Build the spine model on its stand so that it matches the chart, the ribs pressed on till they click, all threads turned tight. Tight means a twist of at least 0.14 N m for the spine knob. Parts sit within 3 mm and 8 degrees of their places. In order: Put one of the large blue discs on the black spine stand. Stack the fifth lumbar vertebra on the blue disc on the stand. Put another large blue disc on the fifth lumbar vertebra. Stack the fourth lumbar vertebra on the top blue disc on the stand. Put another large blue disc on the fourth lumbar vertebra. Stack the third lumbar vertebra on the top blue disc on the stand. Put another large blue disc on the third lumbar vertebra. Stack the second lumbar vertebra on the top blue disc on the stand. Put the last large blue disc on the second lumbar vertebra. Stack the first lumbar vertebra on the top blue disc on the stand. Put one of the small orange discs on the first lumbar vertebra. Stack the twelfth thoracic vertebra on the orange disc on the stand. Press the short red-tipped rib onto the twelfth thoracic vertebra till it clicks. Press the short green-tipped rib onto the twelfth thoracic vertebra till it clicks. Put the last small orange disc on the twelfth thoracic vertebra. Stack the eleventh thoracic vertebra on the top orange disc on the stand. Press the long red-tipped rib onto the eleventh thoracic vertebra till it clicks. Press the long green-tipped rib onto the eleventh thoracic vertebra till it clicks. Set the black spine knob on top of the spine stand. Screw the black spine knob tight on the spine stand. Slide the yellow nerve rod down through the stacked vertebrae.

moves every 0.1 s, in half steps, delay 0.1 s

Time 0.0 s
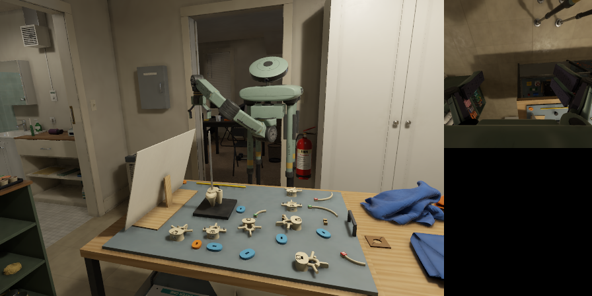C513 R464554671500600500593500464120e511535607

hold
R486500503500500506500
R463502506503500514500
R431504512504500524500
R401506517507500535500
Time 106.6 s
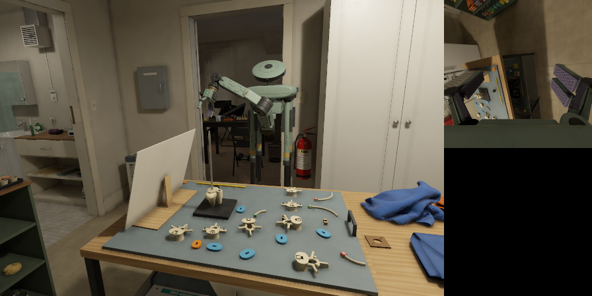C513 R471543662461585464541551576120e565536649

B532500500
B546499500
B554499500
B551499500
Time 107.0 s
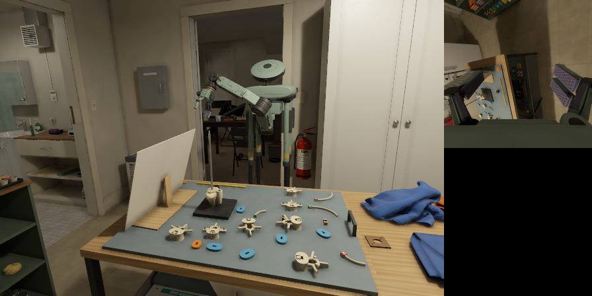C513 R465543645461585464541550576120e559536633

B542500500
B528500500
hold
hold
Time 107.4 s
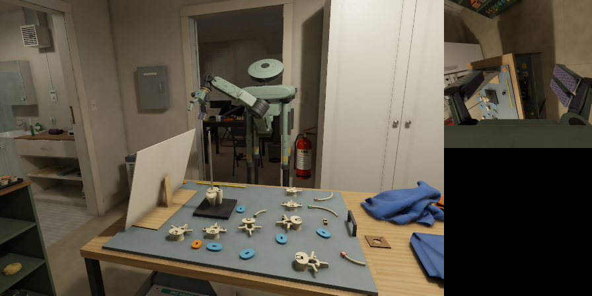C513 R460544633462585465541550576120e555536621

hold
hold
hold
hold
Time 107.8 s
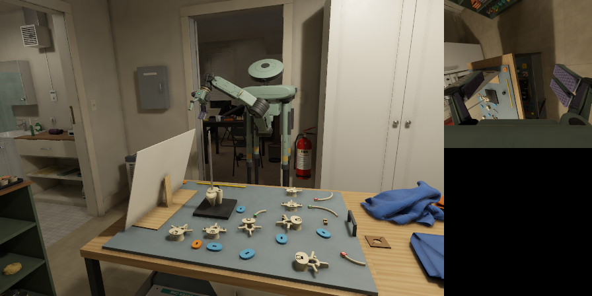C513 R461543634461585464541550576120e555536622

hold
hold
hold
hold
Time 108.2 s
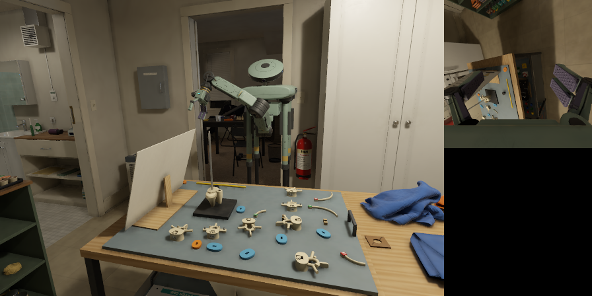C513 R461543634461585464541550576120e555536622

hold
B495500500
B483500500
B467500500
B454499499
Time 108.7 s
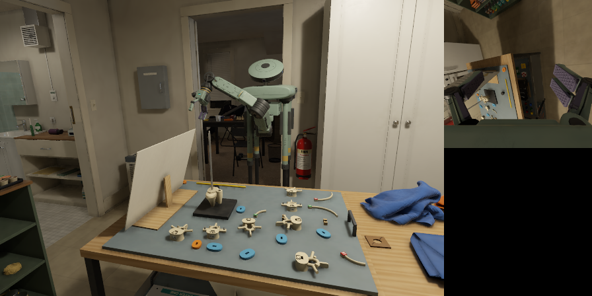C513 R462544637462585465541550576120e556536624

B446499499
B447499499
B457500500
B472500500
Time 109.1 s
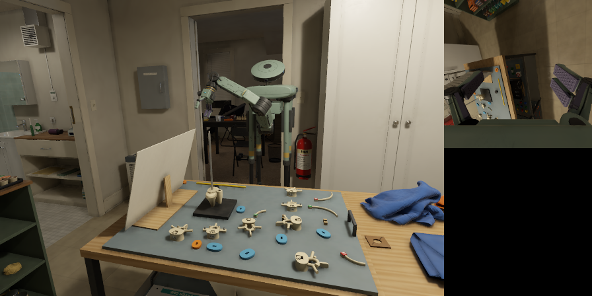C513 R469543659461585464541551576120e562536643

hold
hold
hold
hold
